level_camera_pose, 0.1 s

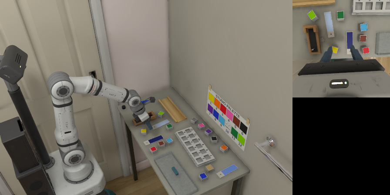R -71 1119 1157, 28 95 14, 45 0 -89, 59. Base. Camera 2022, -4 63 78, 100 7 0
R482780539528595514545500411059 B500500500

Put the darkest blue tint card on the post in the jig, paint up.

R487788535527595513543500410059
